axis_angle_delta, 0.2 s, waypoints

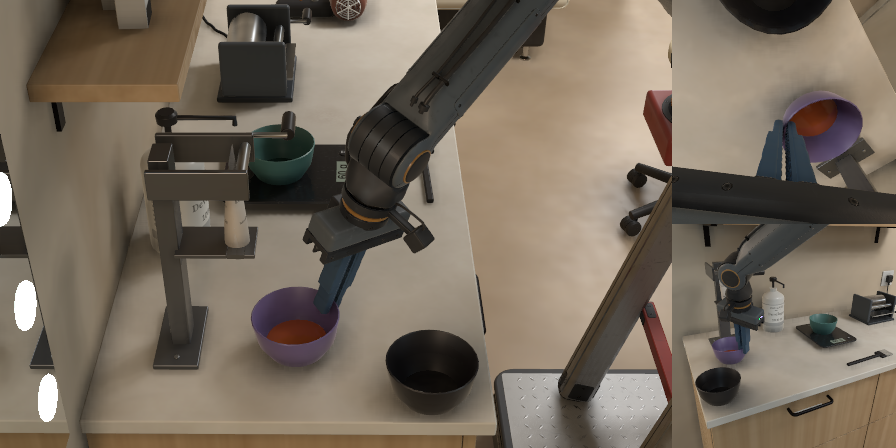R 642 376 938, 28 -11 -95, 76 63 15, 5. Camera 607 1444 1853, 2 -80 -59, -100 -1 -1

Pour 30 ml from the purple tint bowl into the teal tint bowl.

position: 0.0 0.0 2.1; rotation: 0.64 -0.76 0.12 0.2; gripper: 0.0
